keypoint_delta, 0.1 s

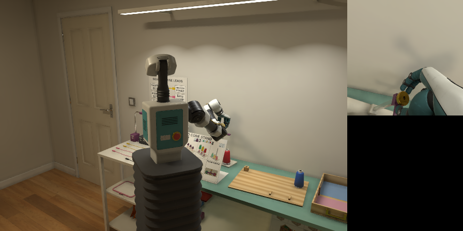R 370 642 2026, 0 100 -1, 81 0 58, 31, tips 15 24 124, 23 70 125, 6 70 125, -10 42 58, -22 41 53. Base. Camera 912, 0 26 97, 100 2 0

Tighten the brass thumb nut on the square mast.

R499499499517500482486500521t500499500i500500500m500500500r500499504l501498505 B500500500
